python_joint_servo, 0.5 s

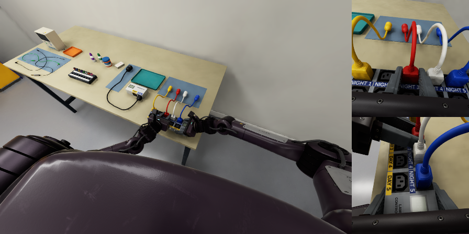R joints 55 29 -97 87 -22 0 50, 439 88 821, 10 74 -66, 99 -14 0, 75. L joints -12 46 -42 113 27 -28 34, 472 181 861, 86 -13 -49, -14 -99 0, 29. Torso joints 789. Camera 115 19 1485, 49 14 -86, 28 -96 0
right.servo_j([0.966, 0.501, -1.693, 1.517, -0.387, -0.003, 0.879])
right.gripper.move(0.075)
left.servo_j([-0.202, 0.797, -0.736, 1.977, 0.480, -0.490, 0.585])
left.gripper.move(0.029)
torso.move(0.789)

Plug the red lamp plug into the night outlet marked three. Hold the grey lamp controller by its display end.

right.servo_j([0.955, 0.505, -1.696, 1.518, -0.374, -0.005, 0.869])
right.gripper.move(0.065)
left.servo_j([-0.215, 0.814, -0.727, 2.021, 0.481, -0.527, 0.579])
left.gripper.move(0.000)
